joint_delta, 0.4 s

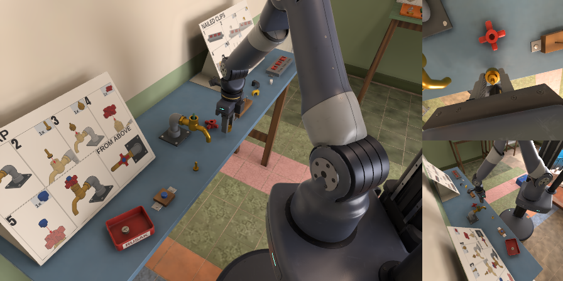R joints 64 48 91 0 40 -34, 253 -403 48, 0 0 -100, -51 -86 0, 30. Torso joints 548. Camera 352 394 686, -4 -75 -66, -100 1 6

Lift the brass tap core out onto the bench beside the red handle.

R499536499500463498470
